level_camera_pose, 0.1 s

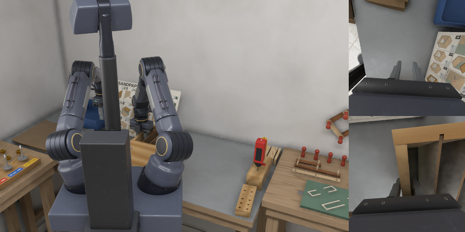R -162 925 1618, 0 100 -1, 91 0 -42, 30. L -373 843 1754, 0 100 -1, 42 1 91, 30. Base. Camera 1019, 0 43 90, 100 0 0
R460731655500600499591500458030 L407711688500600499542501591030 B500500500

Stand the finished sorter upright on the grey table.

R459735655500600500591500458030
